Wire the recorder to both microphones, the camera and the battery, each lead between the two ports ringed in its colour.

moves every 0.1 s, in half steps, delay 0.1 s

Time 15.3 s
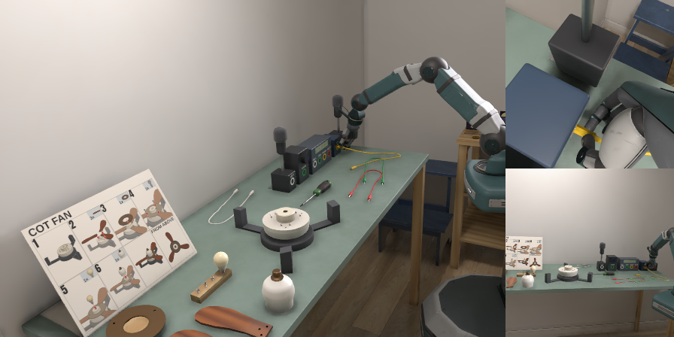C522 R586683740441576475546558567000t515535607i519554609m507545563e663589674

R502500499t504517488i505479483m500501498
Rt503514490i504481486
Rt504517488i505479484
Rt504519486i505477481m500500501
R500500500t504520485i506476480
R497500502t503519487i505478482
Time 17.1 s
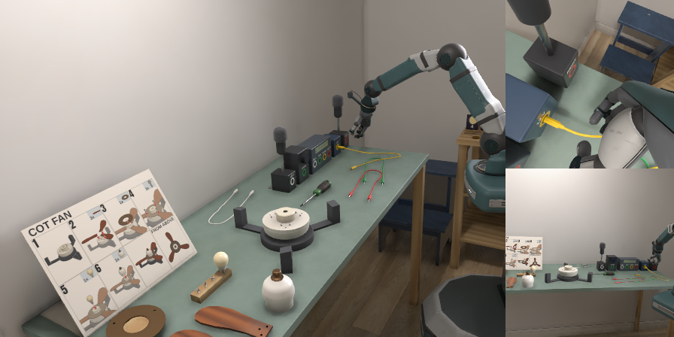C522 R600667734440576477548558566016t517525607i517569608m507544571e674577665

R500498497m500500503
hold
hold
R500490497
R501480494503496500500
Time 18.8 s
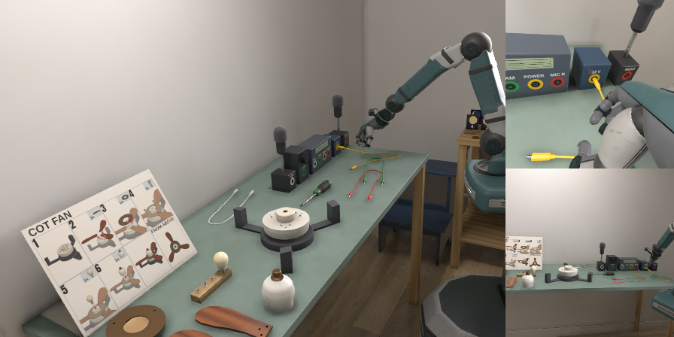C522 R603672705462590478470510595016t517525606i517569608m507544574e687567646

R499542473512482499500
R498530487
R498516494500498500500
R499506498500500500500
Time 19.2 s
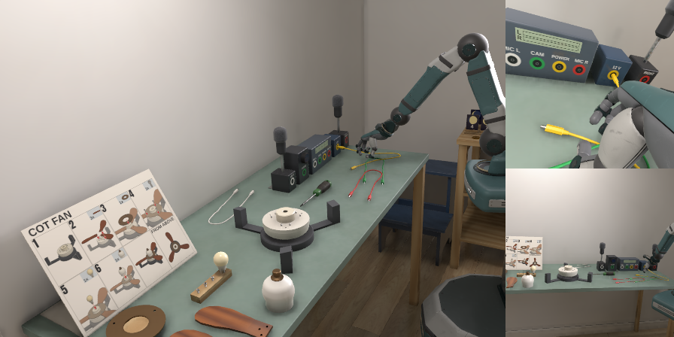C522 R603680699465592483457501590016t517525606i517569608m507544574e684568647

R500500500
hold
R497500500500500500500
R486502498500498500500
R474506495500496500500
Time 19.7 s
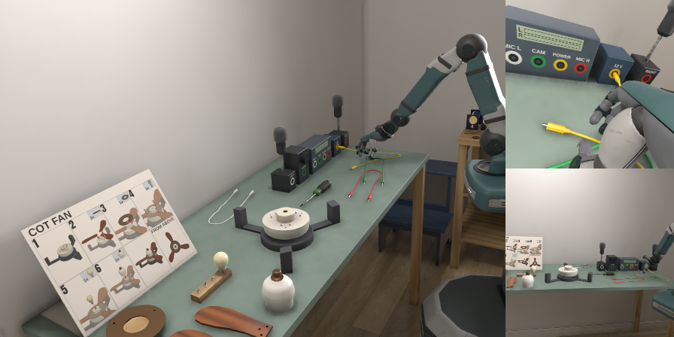C522 R602681699465592483457500590016t517525606i517569608m507544574e683568648

R458518491500492500500
R452530489501492502500
R462536493501494502500
R481536494
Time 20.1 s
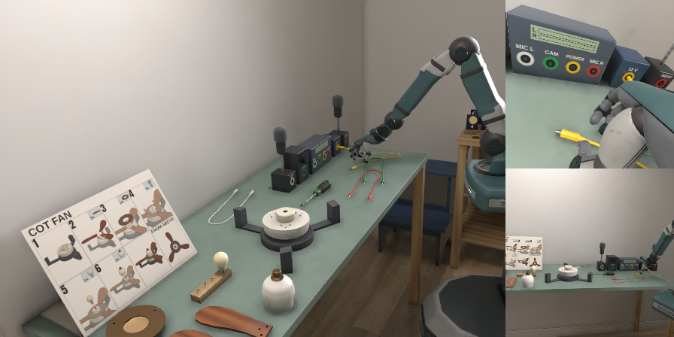C522 R595685697466592482453500588016t517525606i517569608m507544574e677571651

R493530498
R499524498500500500500
R500512500
hold
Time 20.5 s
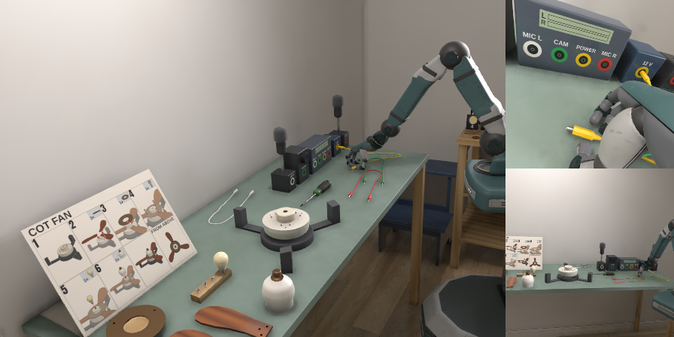C522 R592691697466592481451500587016t517525606i517569608m507544574e672574654

hold
hold
Rt501505500i501495500
hold
Ri500495500
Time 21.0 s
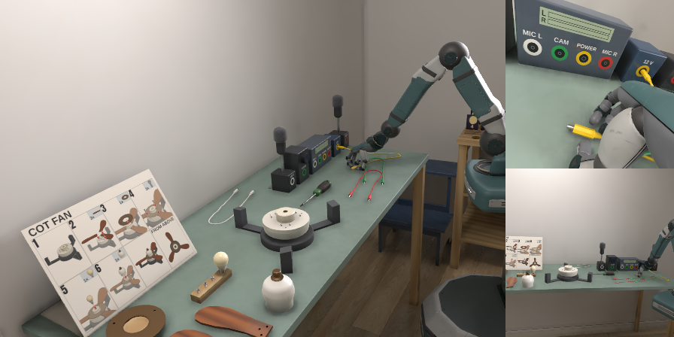C522 R592691697466592481451500587013t517527606i518566608m507544574e671574654

R500500500i500495500
Ri500495500
Rt500502500i501495500
Rt500503500i501495500
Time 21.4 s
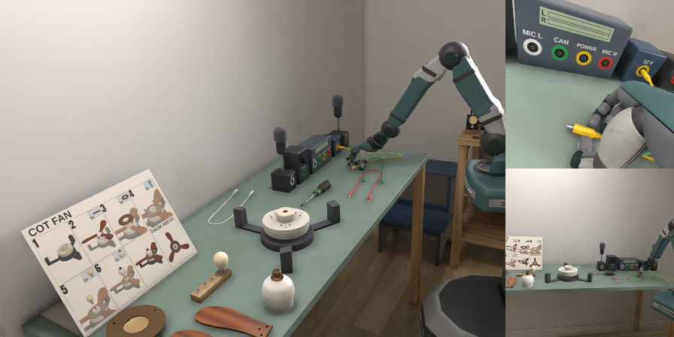C522 R592691697466592481451500587007t518530606i518560608m507544574e671574654

Rt500504500i501495500
Rt500504500i501495500
Rt500501500i500499500
Rt501505497i501494496m500500498
Rt501511493i502489492m500500497
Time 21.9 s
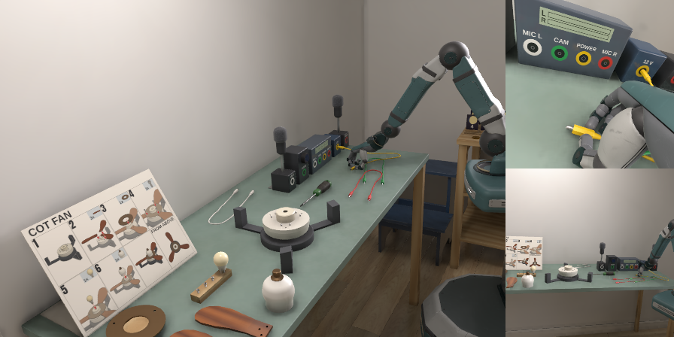C522 R592691697466592481451500587001t518533607i519556609m507544574e671574654

R500500500t502516490i503485489
R500494500t501515491i503486491m500500497
R500486500t501512494i503488493m500500497
R500480500t500508497i502491496m500500497
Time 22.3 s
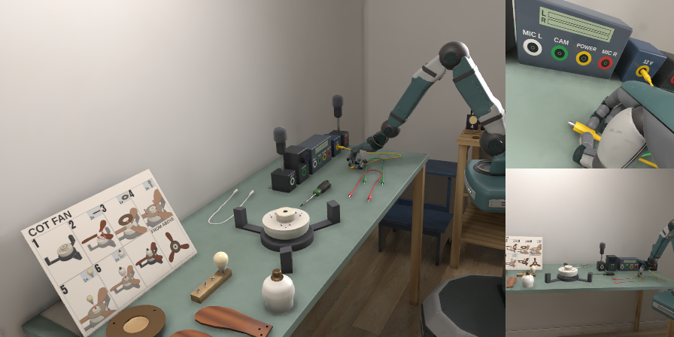C522 R592691697466592481451500587000t519535605i519555607m507544571e672574654

R500474500t499506498i501493497m500500497
R500468500t499507497m500500497
R500464500t500507496m500500497
R500466500
